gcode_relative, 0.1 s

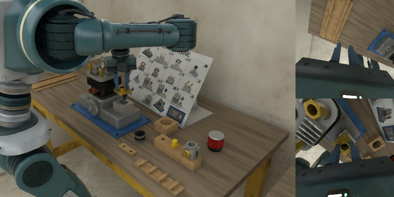R 353 -44 165, 0 0 -100, 87 -49 0, 28. L 315 471 261, 1 -1 -100, 23 -97 1, 22. Base. Camera -237 -821 619, 61 65 -46, 73 -69 0

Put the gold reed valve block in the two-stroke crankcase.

T1 G91 G1 X-0.7 Y-1.4 Z-0.7 A0.7 B0.0 C0.7 S0.0
